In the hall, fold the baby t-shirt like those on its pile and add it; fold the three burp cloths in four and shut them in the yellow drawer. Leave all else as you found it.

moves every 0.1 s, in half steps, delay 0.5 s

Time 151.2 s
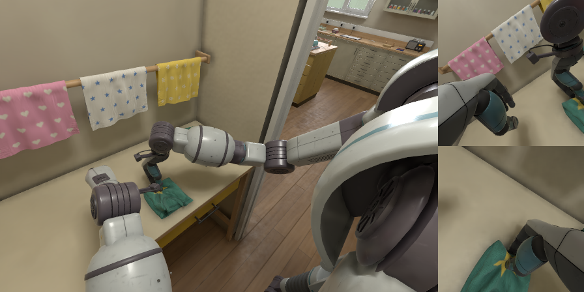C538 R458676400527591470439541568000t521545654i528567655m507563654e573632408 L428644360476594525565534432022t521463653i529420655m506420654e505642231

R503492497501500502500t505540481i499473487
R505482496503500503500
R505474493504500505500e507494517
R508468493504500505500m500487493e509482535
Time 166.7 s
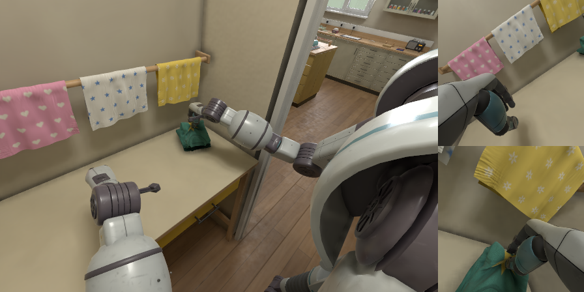C538 R484655492486595529460467586000t521546654i530567656m506562655e609638417 L428644360476594525565534432022t521463653i529420655m506420654e505642231

R490522519495500497500
R495518512496500498500
R497518508496500498500
hold
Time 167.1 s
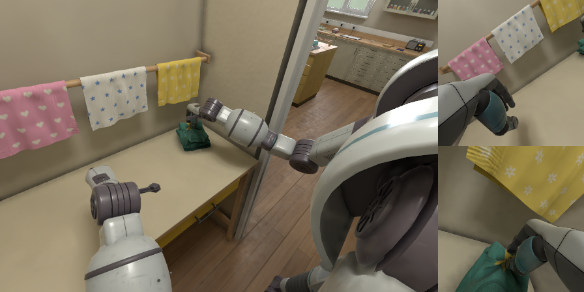C538 R481661498488596526459471587000t521546654i530567656m506562655e604635420 L428644360476594525565535432022t521463653i529420655m506420654e505642231

R500514506
hold
hold
hold
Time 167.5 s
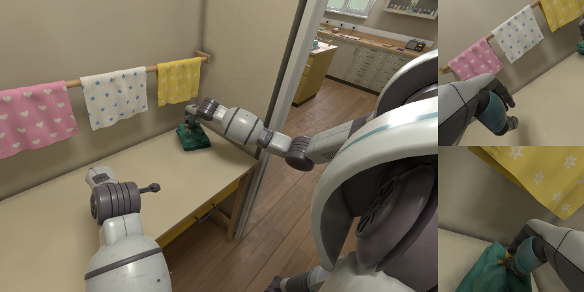C538 R479664501489597522459475588000t521546654i530567656m506562655e601633421 L428644360476594525565535432022t521463653i529420655m506420654e505641231

hold
hold
hold
hold
hold
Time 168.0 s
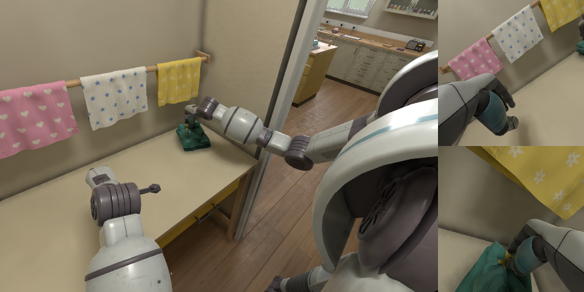C538 R479664501490597521459477588000t521546654i530567656m506562655e601633421 L428644359476594525565535432022t521463653i529420655m506420654e505642231

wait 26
R500508503500500500500
R500502503
R500496506499500498500
R500490503497500500500
R500486503497500500500t505540481
R501488502
R501492502499500498500
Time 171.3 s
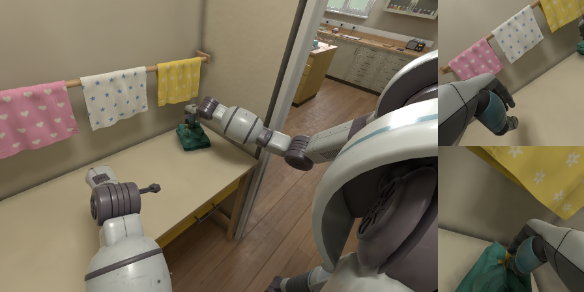C538 R479664501490597521459477588000t521546654i530567656m506562655e601633421 L428644359476594525565535432022t521463653i529420655m506420654e505642231

R502500499
hold
hold
hold
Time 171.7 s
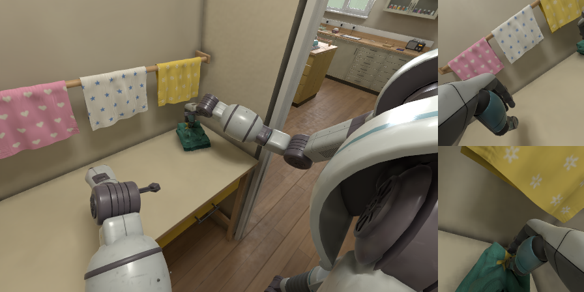C538 R479662502490598519458479588000t521546654i530567656m506562655e600632422 L428644360476594525565535432022t521463653i529420655m506420654e505642231

hold
hold
R500504500
hold
hold
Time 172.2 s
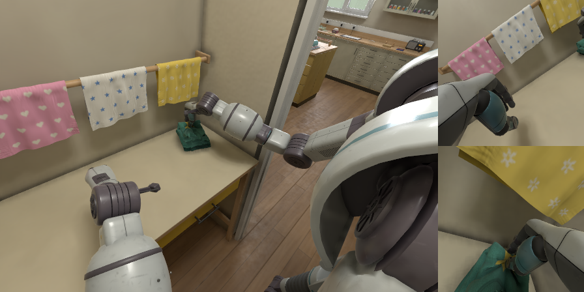C538 R479661502491598519458479588000t521546654i530567656m506562655e600632423 L428644360476594525565535432022t521463653i529420655m506420654e505642231

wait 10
Rt505538483i498474488m501488493
Rt503522491i499487494m500499497
Rt500496498i499509498m499517499
Rt499481500i499524501m499523500
Rt500478500i499521499m500520500
Ri500515499m500514500
Rt500494500i500503499m500506500
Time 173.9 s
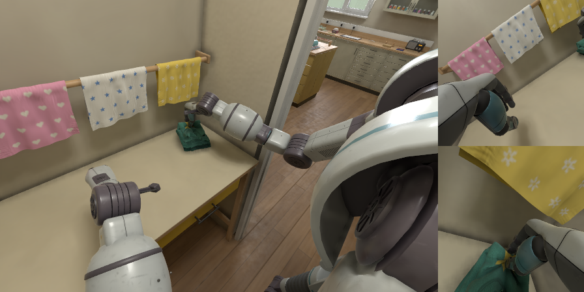C538 R479661502491598519458479589000t522546654i531567656m507563655e600632422 L428644360476594525565534432022t521463653i529420655m506420654e505642231

hold
Ri500498500
R502500499t500501500i500499500
R502500496
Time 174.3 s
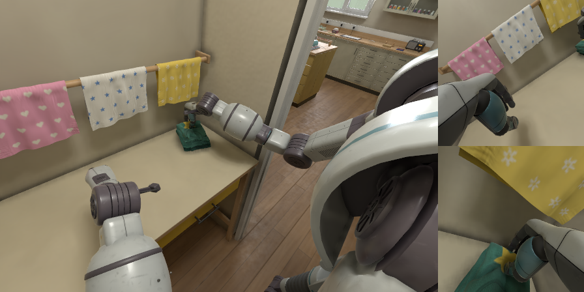C538 R479661502491598519458479589038t521529653i530589655m506585654e600632422 L428644360476594525565534432022t521463653i529420655m506420654e505642231

hold
R502502496
hold
R502500499
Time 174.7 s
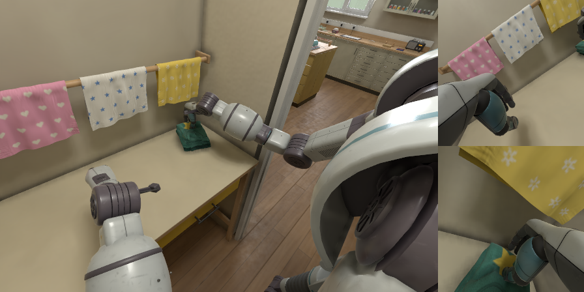C538 R479661502491598519458479588043t521526653i530589654m506590654e600632422 L428644360476594525565534432022t521463653i529420655m506420654e505642231

R502498499
R502498496
hold
hold
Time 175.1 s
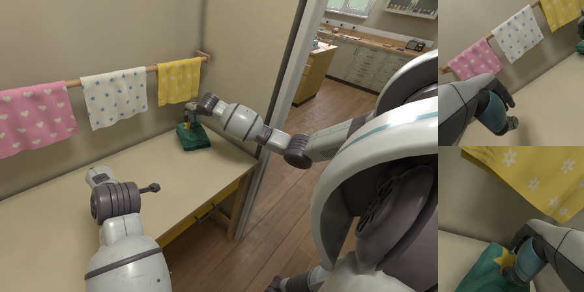C538 R480662501491598519458479589042t521527653i530590654m506590654e600633422 L428644360476594525565534432022t521463653i529420655m506420654e505642231

R502500499
R502498499
R502492496501500502500
R502484496504500502500
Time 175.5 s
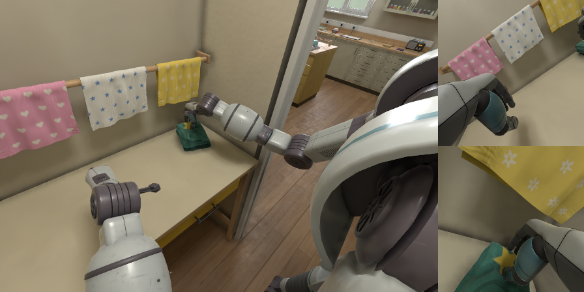C538 R480661501491598519458479588042t521527653i530590654m506590654e601633422 L428644360476594525565534432022t521463653i529420655m506420654e505642231

R503478492505500503500
R506472489507500502500
R507470486508500503500e517502501
R507470483507500505500
R510472481505500503500
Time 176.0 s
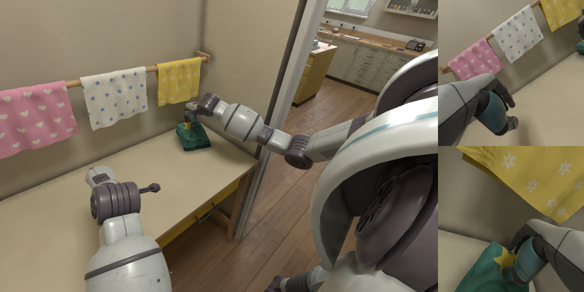C538 R480660500490598519458478588042t521527653i530590654m506590654e601633422 L428644360476594525565534432022t521463653i529420655m506420654e505642231

R511476479504500502500
R511474477504500502500
R512476474504500502500
R512480474504500502500
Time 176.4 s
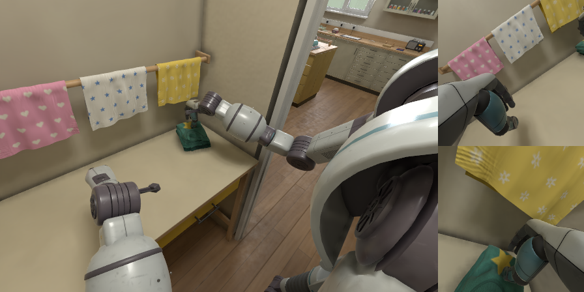C538 R481654498488596525459473587042t521527653i530590654m506590654e605634422 L428644360476594525565535432022t521463653i529420655m506420654e505641231

R511484477504500502500
R510488481
R507492486
R502498493502500499500
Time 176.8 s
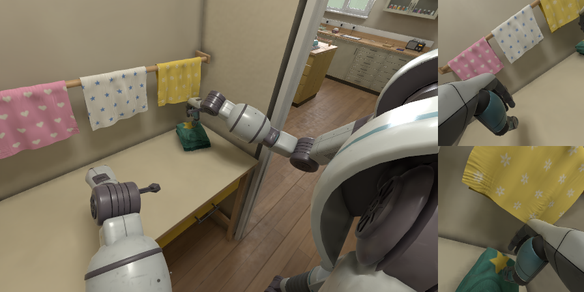C538 R483648493486595528459469586042t521527653i530590654m506590654e608635420 L428644360476594525565534432022t521463653i529420655m506420654e505641231

hold
R499502498500500500500
R500500500
hold
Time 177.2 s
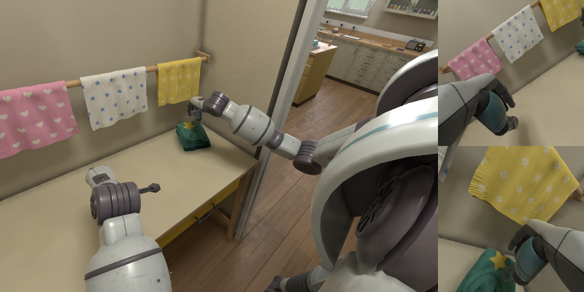C538 R486645489485594530460466585042t521527653i530590654m506590654e611637419 L428644360476594525565534432022t521463653i529420655m506420654e505642231

hold
R500498500
hold
hold
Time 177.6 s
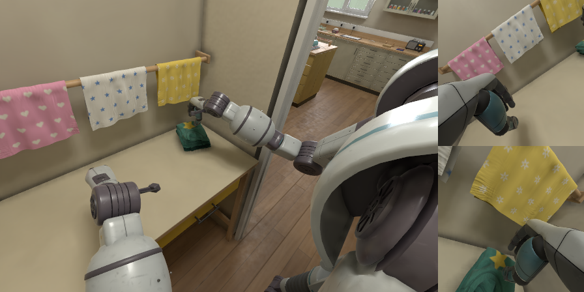C538 R486645488485594531460466585042t521527653i530590654m506590654e611637418 L428644360476594525565534432022t521463653i529420655m506420654e505642231

hold
R493504501
R485510498497500500500
R475520496496500498500
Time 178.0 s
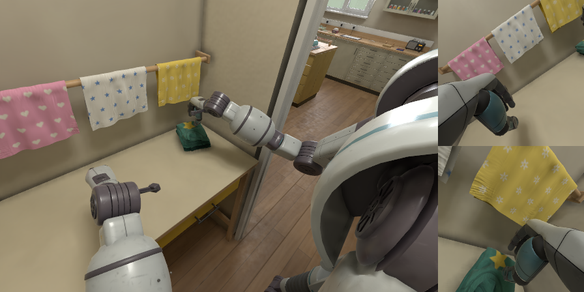C538 R486644488485594531460466585042t521527653i530590654m506590654e611637418 L428644360476594525565534432022t521463653i529420655m506420654e505642231

R471528494495500497500
R469532492493500495500e472496498
R474532491495500497500e476498500
R483534493495500497500
R489540494493500498500
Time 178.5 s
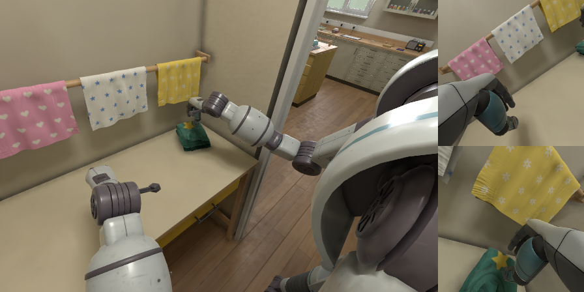C538 R483647488486595529460468586042t521527653i530590654m506590654e608637418 L428644360476594525565534432022t521463653i529420655m506420654e505642231

R493536495
R496536493
R502534493
R502522496
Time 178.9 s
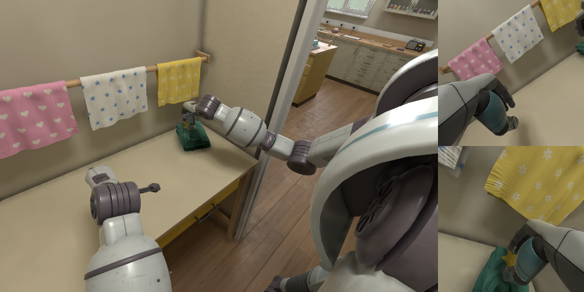C538 R478654486489596525459473587042t521527653i530589654m506590654e603637417 L428645360476594525565534432022t521463653i529420655m506420654e505642231

R503512495
R503506492
R504504489t500499501
R504504486
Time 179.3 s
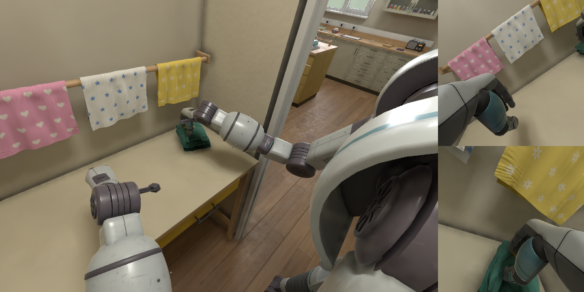C538 R477662485489597523459474588042t521527653i530589654m506590654e602638415 L428644360476594525565534432022t521463653i529420655m506420654e505642231

R507504483t500497501
R507504483
R505504488t501496500
R502500490
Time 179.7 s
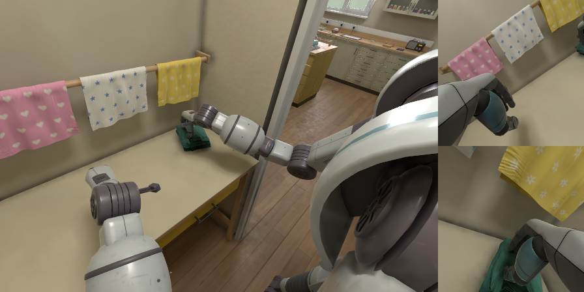C538 R478663483488597523459474587040t521529653i530590654m506590654e603639414 L428644360476594525565534432022t521463653i529420655m506420654e505642231

R502494493t500496500
R502484496t500496500
R503472495
R505462493t500499500e504492510
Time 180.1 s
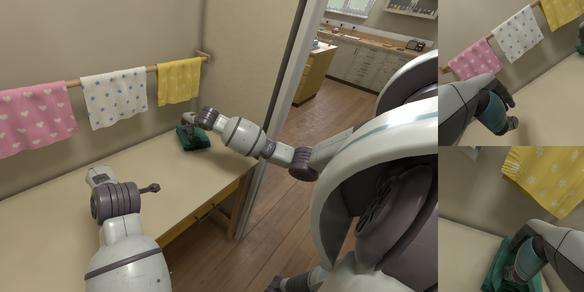C538 R479664480488597523459474587041t521528653i530590654m506590654e605641412 L428644360476594525565534432022t521463653i529420655m506420654e505642231

R508460488503498500500t500502500
R511460485504496502500
R513466481505494503500
R514462482507494505500
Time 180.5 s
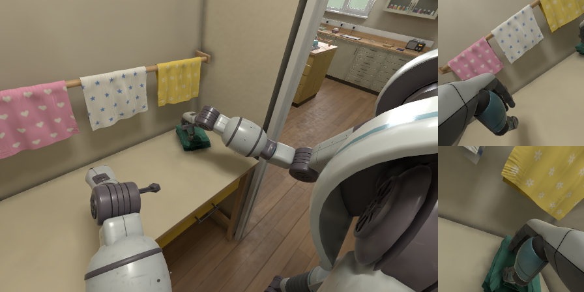C538 R479660479489597523459474587045t521524653i530590654m506590654e605641412 L428644360476594525565534432022t521463653i529420655m506420654e505642231

R517464480505496503500
R517470480504496502500
R514478482504496502500
R511484488504498502500
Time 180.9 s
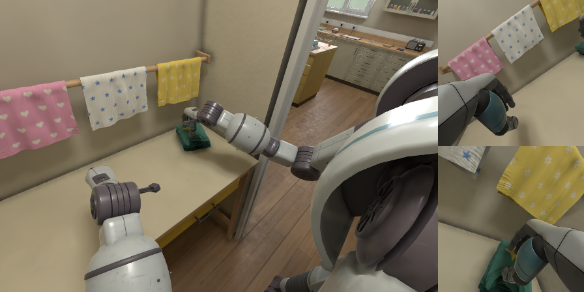C538 R481652476487596526457471586043t522526653i530590654m506590654e608640413 L428644360476594525565534432022t521463653i529420655m506420654e505642231

R508492493
hold
hold
hold
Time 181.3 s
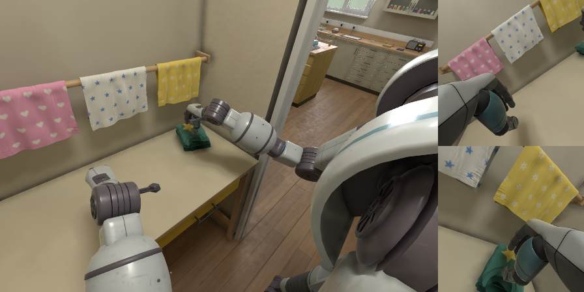C538 R484645472484594529455467583043t522526653i530590654m506590654e613641413 L428644360476594525565535432022t521463653i529420655m506420654e505642231

hold
R501500510499500498500
R504500523
R507502539497502500500e503488521
R512506548496504498500
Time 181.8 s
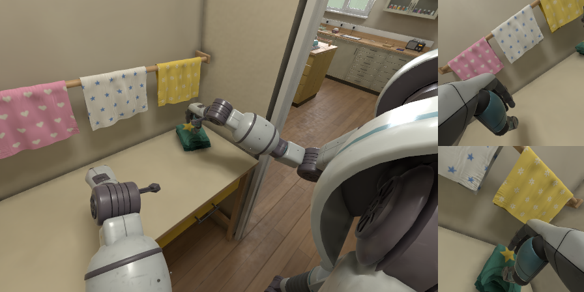C538 R485644471483594530455466582043t522526653i530590654m506590654e614641413 L428644360476594525565534432022t521463653i529420655m506420654e505642231

R516508555495504497500
R515510553495504497500
R517516549495504497500
R517518544496504498500
R519518537496504498500
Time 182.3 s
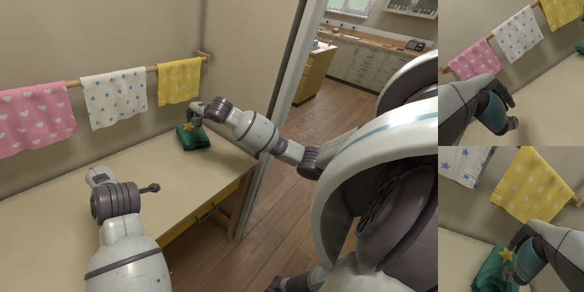C538 R486645476484595529455467583043t522526653i530590654m506590654e614639416 L428644360476594525565534432022t521463653i529420655m506420654e505642231

R521524530496504498500
R520536523
R520546517e524502497
R517548507
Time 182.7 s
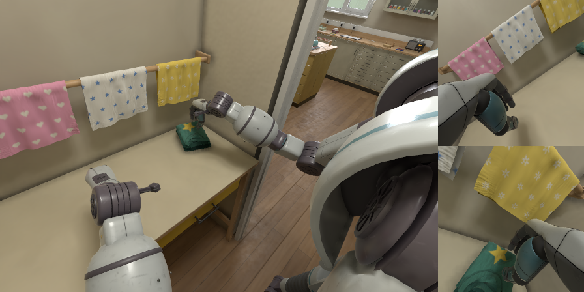C538 R490648487487596525457472586043t522526653i530590654m506590654e614637420 L428644360476594525565534432022t521463653i529420655m506420654e505642231

R510540499
R505534496
R503522497
R505512496
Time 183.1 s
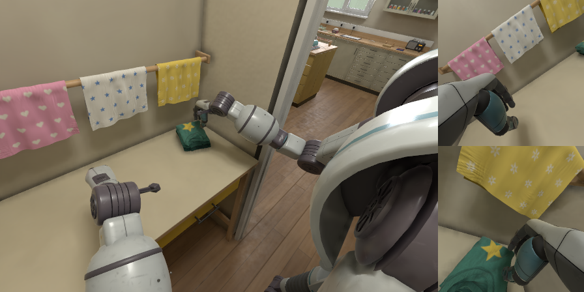C538 R494654493489597523459475587043t522526653i530590654m506590654e618637420 L428644360476594525565534432022t521463653i529420655m506420654e505642231

R505506493
R508502491
R509502489
R511504491t499499500
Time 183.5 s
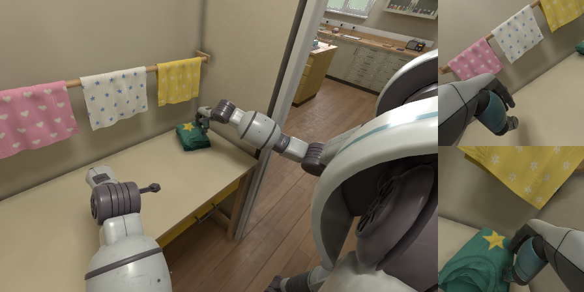C538 R496662493489597523459474587043t522526653i530590654m506590654e620638418 L428644360476594525565534432022t521463653i529420655m506420654e505642231

R511504491
R509504492
R508500493t499497501
R505492496
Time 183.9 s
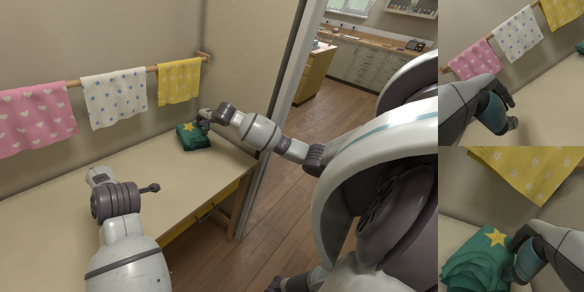C538 R497663492489597523459474587042t522527653i530590654m506590654e622639417 L428644360476594525565534432022t521463653i529420655m506420654e505642231

R502480496t499496501
R499466493
R498456489e501492513
R497456481503498500500t500501499
